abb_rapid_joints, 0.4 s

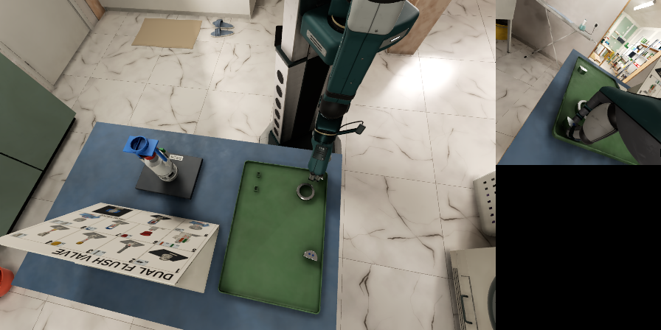R joints 41 43 136 -37 11, 391 -257 881, 9 8 -99, 65 -76 0, 2, tips 15 34 125, 16 59 126, 7 44 71. Torso joints 733. Base. Camera 562 -524 1582, -39 10 -91, 41 91 -7
MoveAbsJ [40.7,42.9,136.4,-36.8,11.2], vmax, fine, tool0;
g_MoveTo 2.3;
Set_thumb [15.4,33.9,125.1];
Set_index [15.9,58.9,126.2];
Set_middle [6.6,43.5,70.7];
Set_torso [732.9];
Set_base [0.0,0.0,0.0];

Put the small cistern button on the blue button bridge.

MoveAbsJ [42.9,39.0,136.6,-33.2,11.4], vmax, fine, tool0;
g_MoveTo 0.0;
Set_thumb [16.0,39.4,123.9];
Set_index [16.7,54.2,125.0];
Set_middle [6.5,43.4,70.7];
